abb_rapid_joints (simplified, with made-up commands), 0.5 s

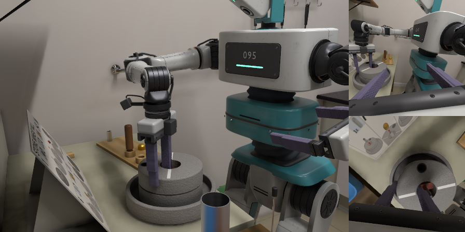R joints 84 15 -87 88 -95 92 134, 461 -22 105, 0 0 -100, -87 -49 0, 63. L joints -11 52 26 115 -38 103 -50, 248 236 264, -25 -95 -17, -93 19 30, 128. Torso joints 382. Base. Camera 858 605 476, -56 -78 -27, -81 59 -3
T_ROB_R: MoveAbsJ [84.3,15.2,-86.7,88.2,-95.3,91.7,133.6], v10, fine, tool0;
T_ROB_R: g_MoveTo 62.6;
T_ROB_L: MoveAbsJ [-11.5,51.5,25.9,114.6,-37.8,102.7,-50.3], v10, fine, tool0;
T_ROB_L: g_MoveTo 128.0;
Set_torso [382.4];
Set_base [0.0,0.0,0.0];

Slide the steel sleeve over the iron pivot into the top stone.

T_ROB_R: MoveAbsJ [84.0,15.4,-86.9,88.4,-95.8,91.1,134.0], v10, fine, tool0;
T_ROB_R: g_MoveTo 77.6;
T_ROB_L: MoveAbsJ [-11.4,51.6,25.8,114.6,-37.7,102.7,-50.3], v10, fine, tool0;
